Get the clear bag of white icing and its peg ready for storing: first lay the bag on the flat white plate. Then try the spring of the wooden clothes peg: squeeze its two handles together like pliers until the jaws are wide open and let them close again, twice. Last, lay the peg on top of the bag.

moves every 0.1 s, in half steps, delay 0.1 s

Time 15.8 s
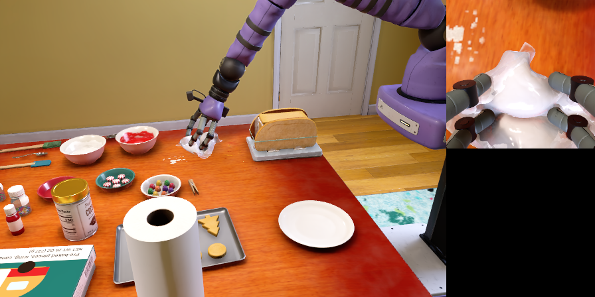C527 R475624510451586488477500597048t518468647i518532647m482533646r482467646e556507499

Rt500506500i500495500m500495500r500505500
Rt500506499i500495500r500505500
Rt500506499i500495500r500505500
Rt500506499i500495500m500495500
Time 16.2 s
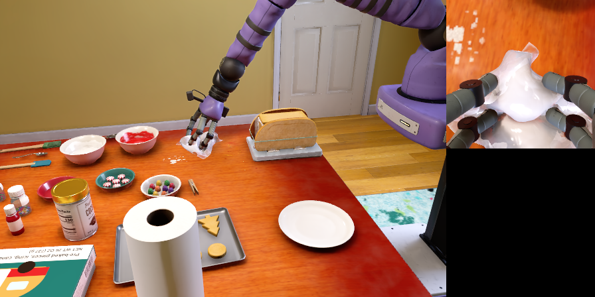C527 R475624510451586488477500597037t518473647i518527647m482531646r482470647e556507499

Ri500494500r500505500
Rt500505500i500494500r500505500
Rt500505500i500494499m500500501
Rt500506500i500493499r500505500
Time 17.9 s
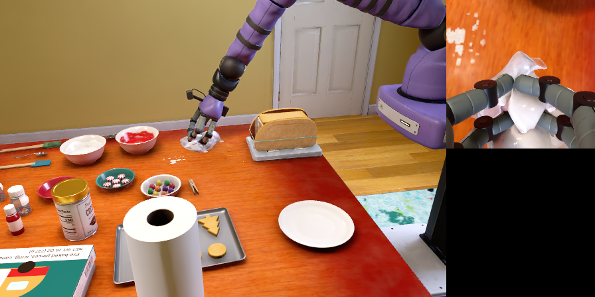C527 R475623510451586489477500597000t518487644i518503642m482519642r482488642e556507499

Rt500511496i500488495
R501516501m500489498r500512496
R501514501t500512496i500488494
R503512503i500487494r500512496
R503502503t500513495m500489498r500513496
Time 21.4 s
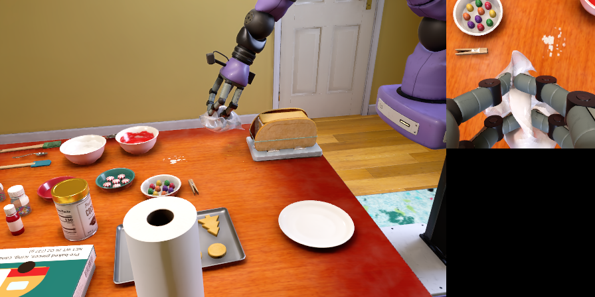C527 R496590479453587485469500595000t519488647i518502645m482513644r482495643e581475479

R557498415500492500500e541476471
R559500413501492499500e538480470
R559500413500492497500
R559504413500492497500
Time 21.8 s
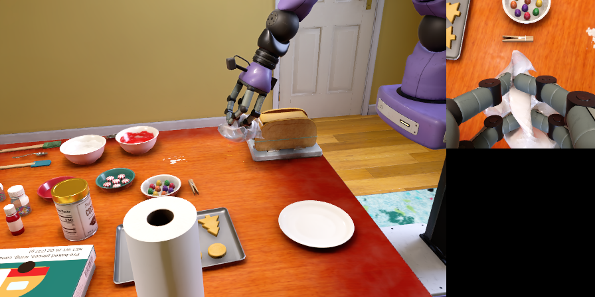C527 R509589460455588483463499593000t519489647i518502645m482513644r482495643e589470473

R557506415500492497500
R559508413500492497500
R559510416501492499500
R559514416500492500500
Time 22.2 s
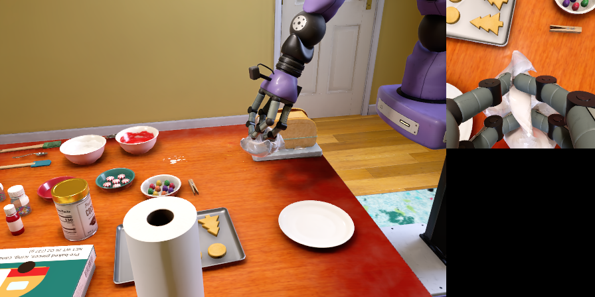C527 R521589440458588480458500591000t519489647i518502645m482513644r482495643e596468465

R559518416499492499500
R556524419500492497500
R556530416501492499500
R551542426501492499500
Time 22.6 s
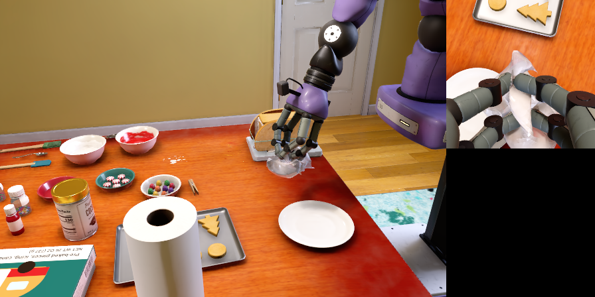C527 R534592421460589478452500588000t519489647i518502645m482513644r482495643e601469456

R543554441501492499500
R529562460499494499500
R514562479499496499500
R503558494
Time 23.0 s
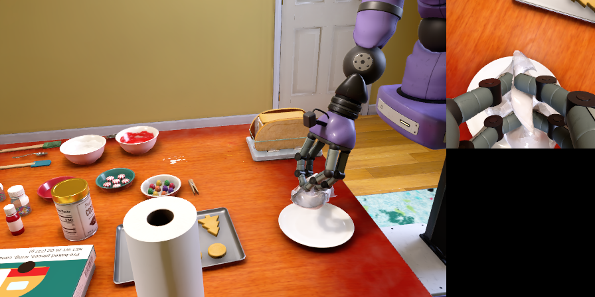C527 R544604407462590477448500585000t519489647i518502645m482513644r482495643e593475453

R503554497
R501542501
R501532501
R501526501
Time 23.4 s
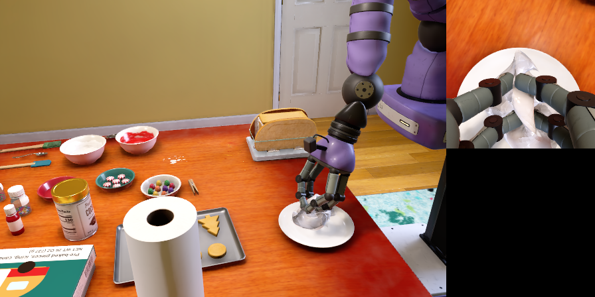C527 R544615406462590477447500585000t519489647i518502645m482513644r482495643e582484454

R500522500
R500516500
hold
hold
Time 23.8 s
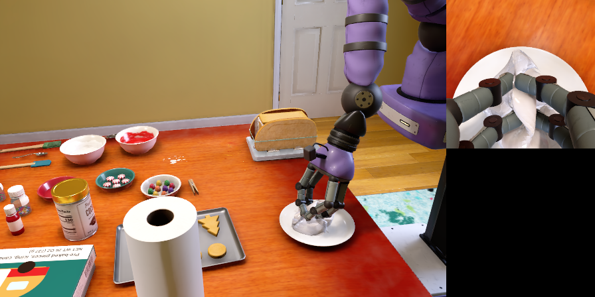C527 R544619406462590476447500585000t519489647i518502645m482514644r482495643e579488454

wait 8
R500504503r500512494
R500502503t500504497i500495497m500497499r500501500
Rt500478502i500526504m500521504r500473506
R500502500t500459501i500550502m500539503r500452504
R500500500t500460500i500552500m500541500r500452500
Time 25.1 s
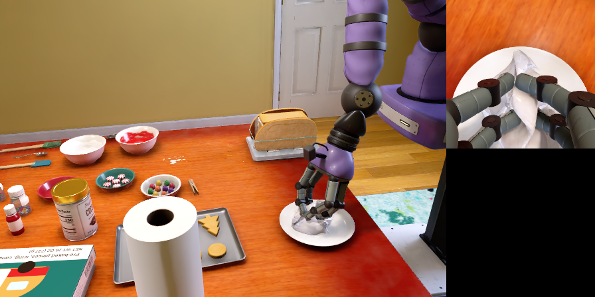C527 R544619406462590476447500585005t519485647i518506646m482518646r482488646e579488454

R500496500t500474497m500526498r500470497
Rt500490498i500514498m500511498
R499496501m500503500r500497500
R496482504500498500500
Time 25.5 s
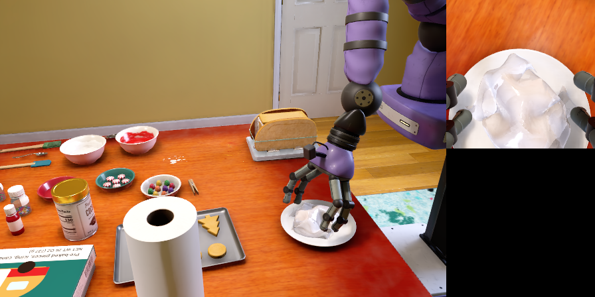C527 R544618406462590476447500585096t519444646i518556646m482556646r482443646e579487454

R493468507503492500500
R484462515507482499500m500499500
R471460521510474496500
R461466528510470496500
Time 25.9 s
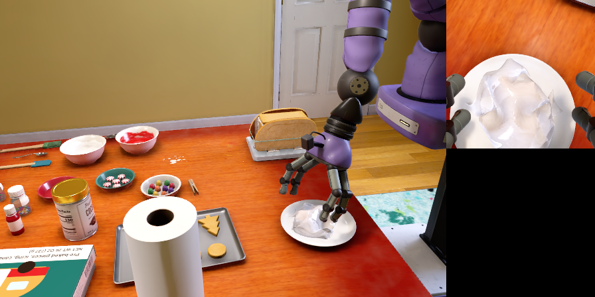C527 R542612408464590476441498581097t519443646i518557647m482557647r482443647e585481454

R453474532510466496500
R448484537512466495500
R447492540513466496500
R447500540513466496500
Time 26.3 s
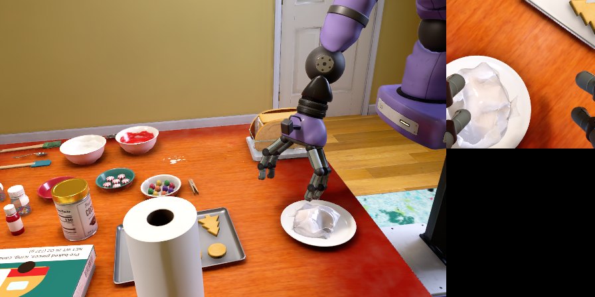C527 R532605415474593476423495563097t519443646i518557647m482556647r482443647e591479450

R446504542513468496500
R447508540513468496500
R446510539513466496500
R448512537512466495500
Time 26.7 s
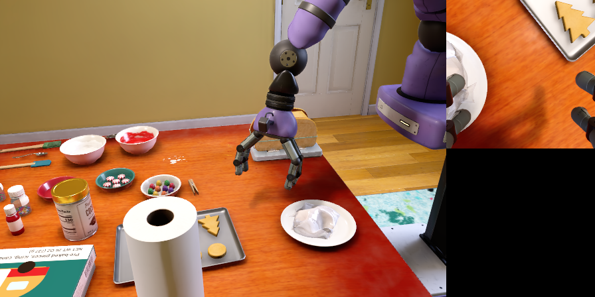C527 R521605424482596480409492540097t519443646i518557647m482556647r482443647e585483451

R448514537512466495500e465536503
R447516540513468496500e465538503
R449518536513468496500e463538510
R448518537511466498500e461542511
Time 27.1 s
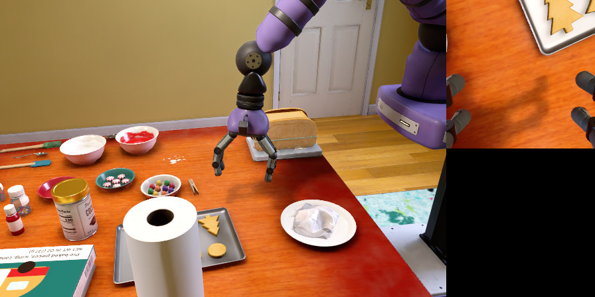C527 R509608433491599485401493514097t519443646i518557647m482556647r482443647e576492452

R449518536510466496500
R452518536512468495500
R452518536511468498500
R458518531511472498500
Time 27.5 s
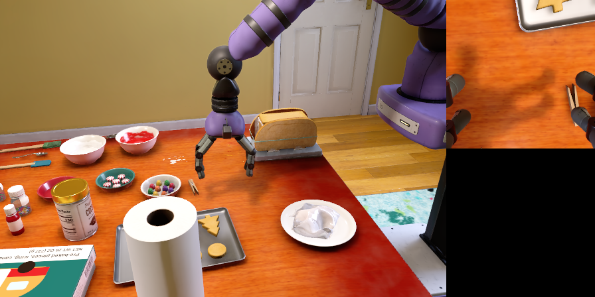C527 R498611441497600493401496488097t519443646i518557647m482556647r482443647e567502455

R465514524509478498500
R475512517504484499500
R485508511503490500500
R493504507503494500500
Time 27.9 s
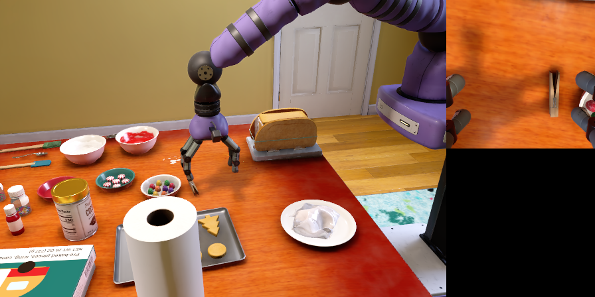C527 R490614447500600499405500470097t519443646i518557647m482556647r482443647e562511458

hold
hold
hold
hold
hold
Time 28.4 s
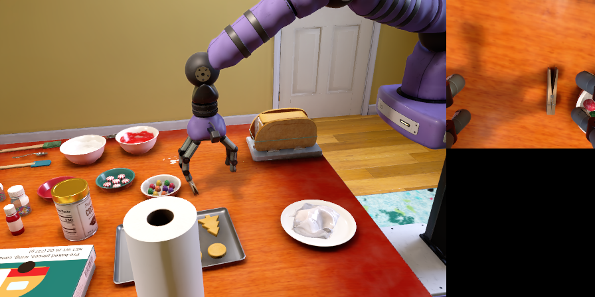C527 R489615448500600500405500467097t519443646i518557647m482556647r482443647e561512458

R498514504
R497526508
R495532513
R498532513
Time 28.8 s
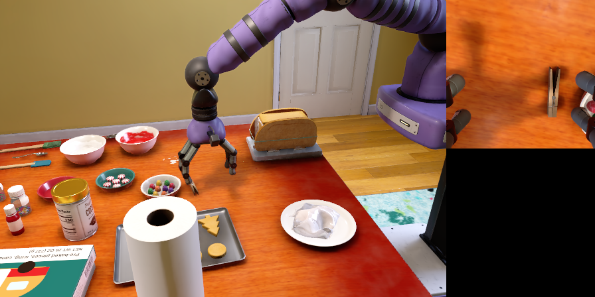C527 R488618449500600500405500467097t519443646i518557647m482556647r482443647e560514458

R500530508
R500524503
R500522500
R500520500
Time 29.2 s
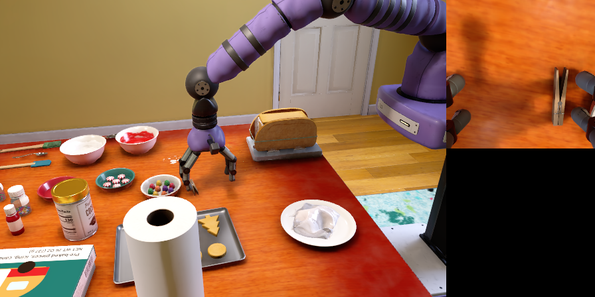C527 R488624451500600500405500467097t519443646i518557647m482556647r482443647e558518459

R500518500
R500514500
R500508500
R500504500
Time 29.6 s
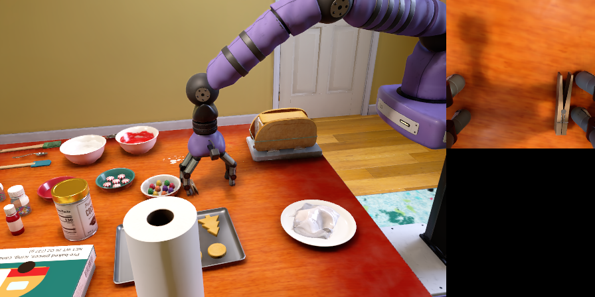C527 R488627451500600500405500467097t519443646i518557647m482556647r482443647e558520459

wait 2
Rt500503500i500497500m500497500r500502500
Rt500508500i500492500m500492500r500508500
Rt500512500i500488500m500488500r500511500
Ri500488500m500488500r500512500
Rt500506500i500488500m500488500r500512500
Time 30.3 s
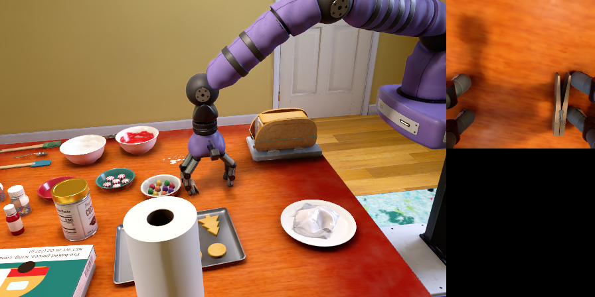C527 R488627451500600500405500467083t519451646i518550647m482550647r482449647e558521459

Rt500504500i500488500m500488500r500512500
Rt500504500i500488500m500488500r500512500
Rt500506500i500488500m500488500r500512500
Rt500510500i500488500m500488500r500512500
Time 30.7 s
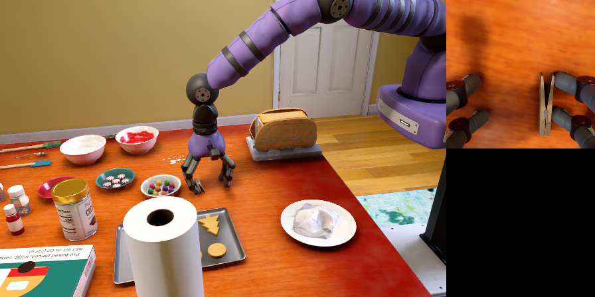C527 R488627451500600500405500467062t519458646i518536647m482536647r482462647e558520459

Rt500512500i500488500m500488500r500512500
Rt500512500i500495500m500495500r500511500
Rt500512500i500495500m500495500r500505500
Rt500501500i500499500m500498500
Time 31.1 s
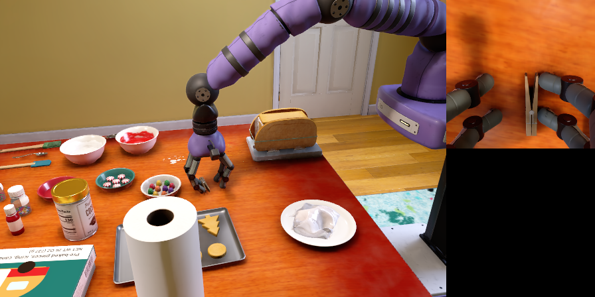C527 R488627451500600500405500467036t519471646i518523647m482523647r482476647e558520459

Rt500503499i500491498m500491498r500508498
Rt500507497i500484495m500485495r500516495
Rt500514495i500479492m500480492r500521492
Rm500485494r500516494
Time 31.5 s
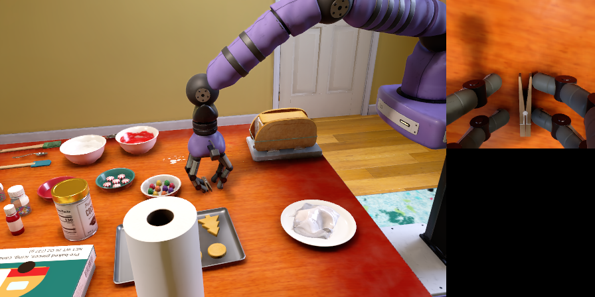C527 R488627451500600500405500467021t519478645i518515645m482515645r482484645e558521459

Rt500497503i500512504m500510503r500491503
Rt500495504i500516506m500512504r500489504
Rt500495504i500517505m500513504r500488504
Rt500498501i500506501m500505501r500496501
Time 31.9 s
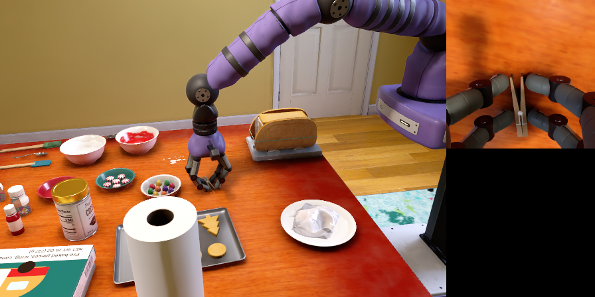C527 R488627451500600500405500467019t519481646i518516646m482517646r482483646e558521459

Ri500502500m500499500
Rt500501499i500499500
hold
Ri500498500
Rr500501500
R501506501i500497500
hold
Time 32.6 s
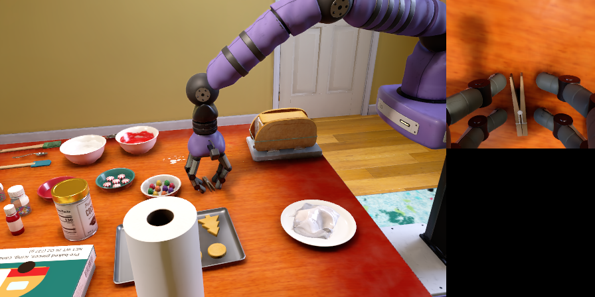C527 R488627451500600500405500467025t519480646i518521647m482520647r482479647e558520459

R500508500
Ri500498500r500501500
hold
Rr500502500
hold
R501508501500498500500t500502500i500496500m500497500r500504500
R501508501500492500500t500505500i500494500m500495500r500506500
R504506502500488500500m500495500
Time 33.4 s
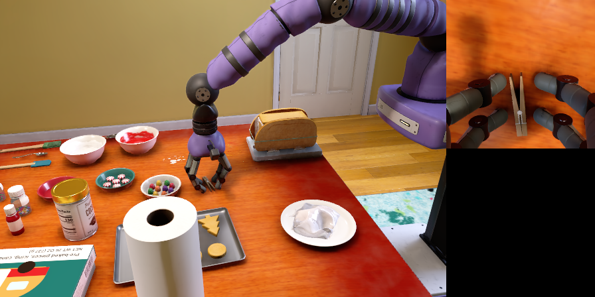C527 R488627451500600500406500467023t519481646i518520647m482519647r482480647e558520459

R504506502500490500500t500505500i500494500m500495500r500505500
R501508501t500505500i500494500m500495500r500505500
Rt500505500i500494500m500495500r500505500
R501510501t500505500i500494500m500495500r500505500
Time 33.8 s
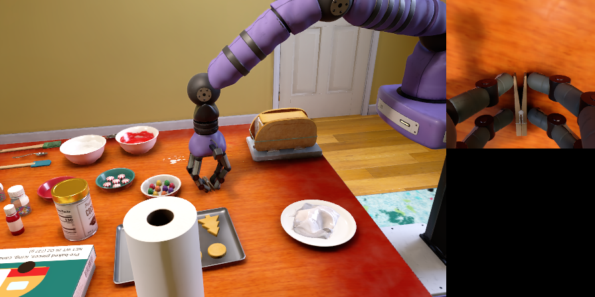C527 R488627451499600500408499461010t519487646i518513647m482513647r482485647e558520460

Rt500499500i500499500m500499500r500503500
R503508500t500504498i500494497m500494497r500506497
R503496500t500507497i500490496m500491496r500509496
R503478500
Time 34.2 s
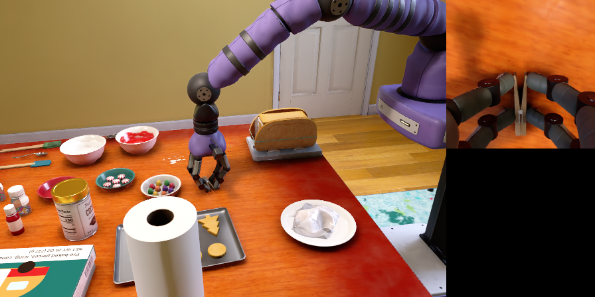C527 R488627451499600500408499461008t519488647i518512647m482512647r482488647e558520460

R504464499498500507500
R507460499495500513500
R513464496492500521500
R517468495492500529500
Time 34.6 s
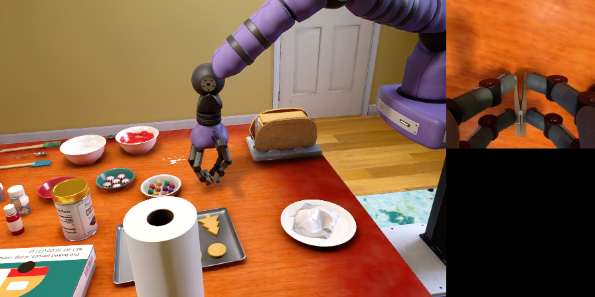C527 R489620451495600498408495461007t519489647i518512647m482511647r482488646e561511460

R520470495490500534500
R521470497490500534500
R518474499492500529500
R516478496493500525500
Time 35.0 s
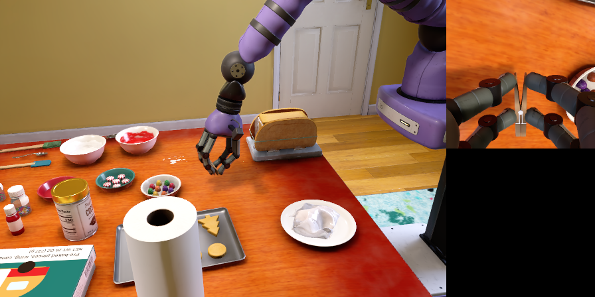C527 R493613450471595491412470463007t519489647i518512647m482511647r482488646e568494463

R510486496495500518500
R506492497497500511500
R503498500
R500500500499500501500
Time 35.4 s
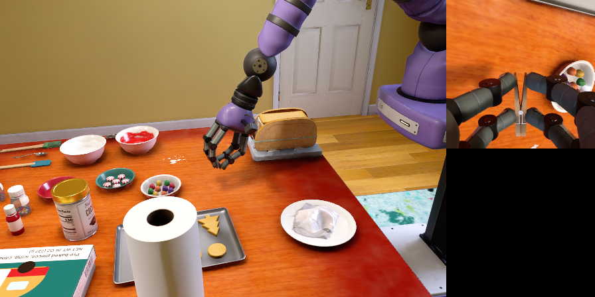C527 R495609449457590487418456464007t519489647i518512647m482511647r482488646e571488469

hold
hold
Rt500508496i500487494m500488495r500511495
Rt500517491i500475487m500476487r500523488
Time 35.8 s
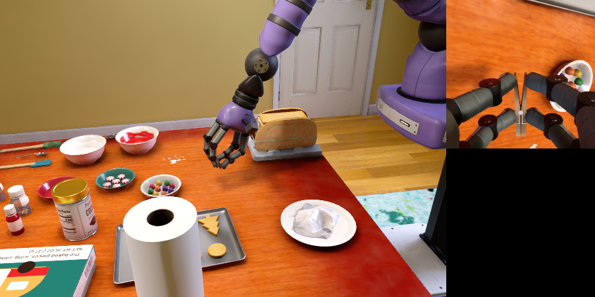C527 R495609449457589487418455464007t519489647i518512647m482511647r482488646e571488469

Rt500526485i500463476m500464477r500535478
Rt500527483i500462474m500462474r500537475
Rt500524486i500467478r500538475
Rm500462474
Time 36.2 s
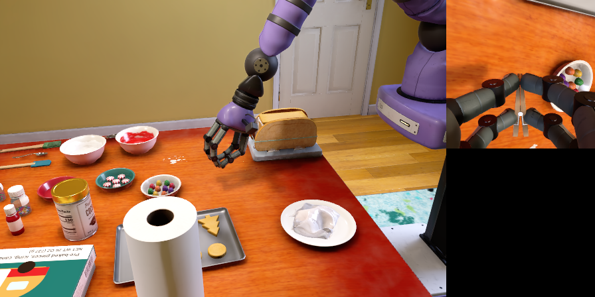C527 R495609449457589487418455464000t519493645i518507645m482510646r482489646e571488469

Rt500523486
Rr500538475
Rt500521488i500470481m500465478r500535479
Rt500515493i500478488m500473485r500527486
Rt500509496i500485493m500480490r500519491
Rt500506497i500490496m500485493r500515494
Rt500505498i500493497m500488495r500512495
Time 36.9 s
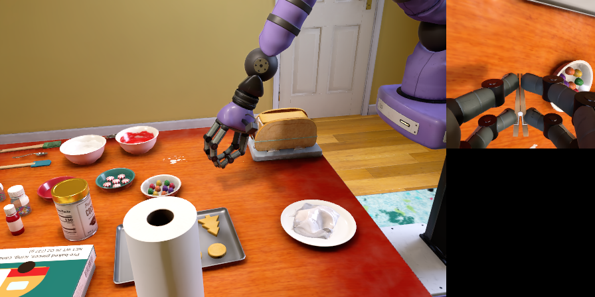C527 R495609449457589487418455464001t519491646i518509646m482510646r482488646e571488469

Rt500505498i500493497m500491496r500509496
Rt500505498i500493497m500493497r500507497
Rt500504498i500494498m500494498r500506498
Ri500495498m500495498r500505498
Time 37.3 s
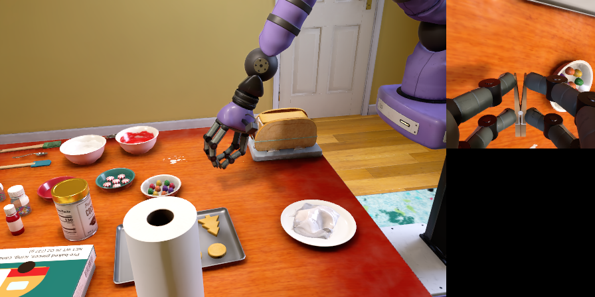C527 R495609449457589487418455464007t519489646i518512647m482511646r482488646e571488469

Rt500503499r500504499
Ri500496499m500496499
Rt500506498i500492497m500493497r500507497
Rt500515494i500480491m500481491r500520491
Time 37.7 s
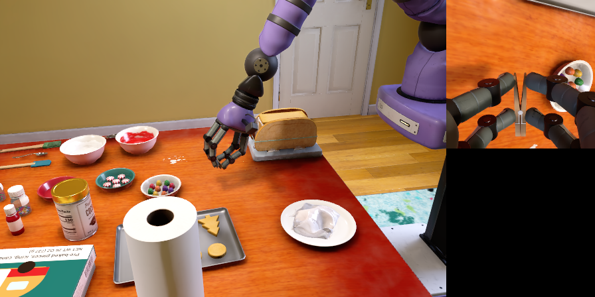C527 R495609449457589487418455464008t519488647i518512647m482511647r482488647e571488469

Rt500524487i500467480m500468480r500532481
Rt500528483i500461474m500462474r500538475
Rt500524484i500465476m500461473r500538474
Rt500523486i500466478
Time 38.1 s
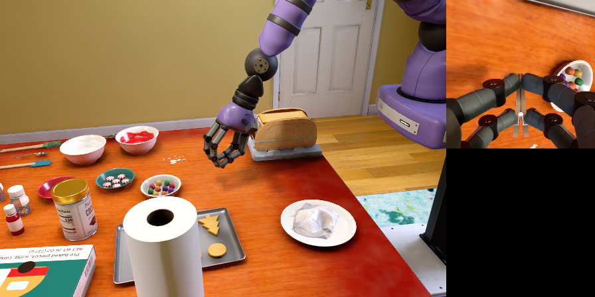C527 R495609449457589487418455464000t519493645i518508645m482510646r482489646e571488469

hold
hold
Rt500517490i500473484m500469481r500531482
Rt500511495i500481491m500477488r500522489
Rt500507497i500487494m500482492r500517492
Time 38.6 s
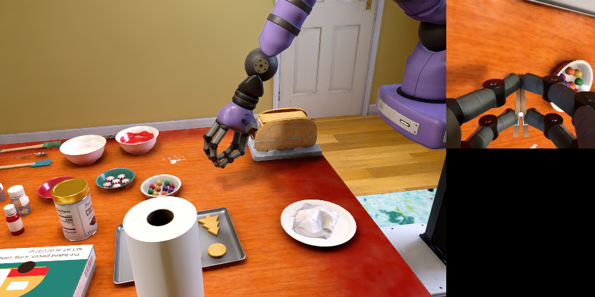C527 R495609449457589487418455464000t519493645i518508645m482510646r482489646e571488469

Rt500505498i500491496m500486494r500513494
Rt500504498i500494498m500489496r500510496
Rt500505498i500494498m500491497r500508497
Rt500504498i500493498m500493498r500506498
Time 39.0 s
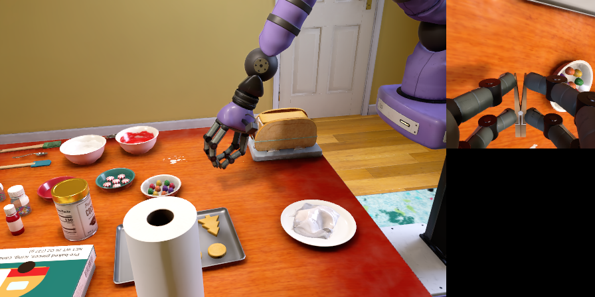C527 R495609449457589487418455464007t519489646i518512647m482511646r482488646e571488469

Ri500494498m500494498r500505499
Rt500503499i500495498m500494498r500504499
Rm500495498
R504500499i500496498m500496498
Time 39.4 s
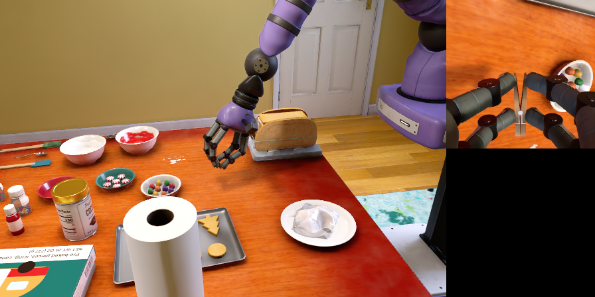C527 R495609449457589487418455464008t519488647i518512647m482511647r482488647e571488469

R515500489499502499500
R528500477499504496500
R545496461498508491500
R560490447498510489500
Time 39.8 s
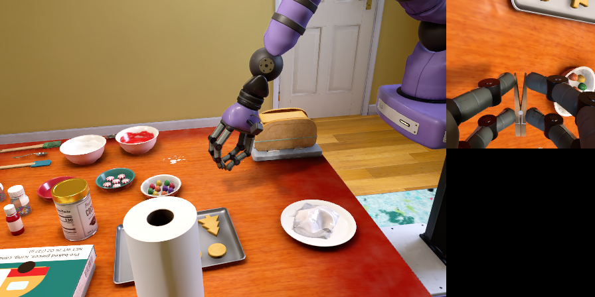C527 R499608445459590487416457467008t519488647i518512647m482511646r482488647e573486467

R572486439498512486500
R576484435496512484500
R576484435495512486500
R576486438495512486500
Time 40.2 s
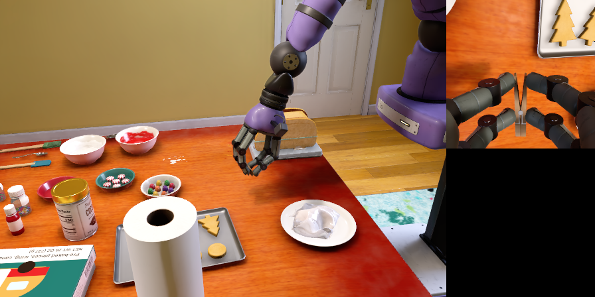C527 R516605431467594487409465476008t519488647i518512647m482511646r482488647e584482454

R576492435496512484500
R576498435498512486500e559494449
R575508437498512486500e551500453
R572520439495512486500e536506462
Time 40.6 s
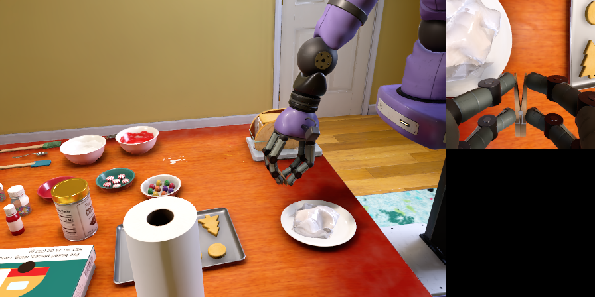C527 R533603417477596487404475485008t519488647i518512647m482511646r482488647e596479444

R557536453496510487500
R541546465499508490500
R525544477497504494500
R515540489
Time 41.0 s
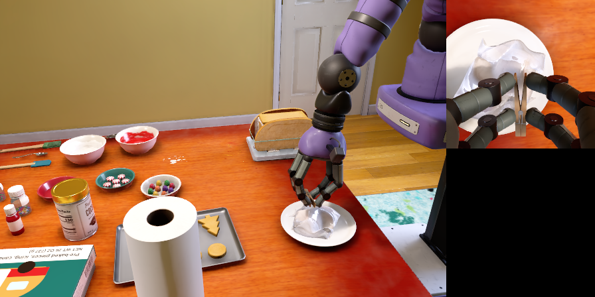C527 R545611407484598487402483493008t519488647i518512647m482511646r482488647e601483436

R507532496
R503526497
R501522499
R500518500
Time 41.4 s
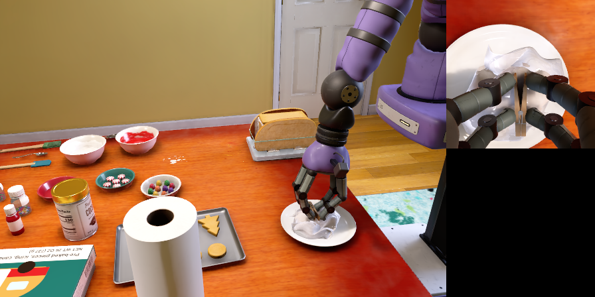C527 R546617406484598486402483493008t519488647i518512647m482511646r482488647e597487434

R500510500
hold
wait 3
Rt500500499i500498499m500498499r500501499
R501500501t500489501i500509501m500510501r500490501
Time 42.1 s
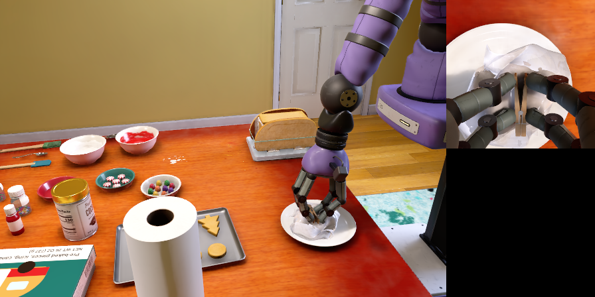C527 R546619406484598486402483493008t519489647i518512647m482511646r482488647e596488434

R501498501t500478501i500522501m500523501r500477501
R500496500t500474500i500526500m500527500r500474500
R500496500t500478498r500480499
R501494499t500485498i500511499r500488499
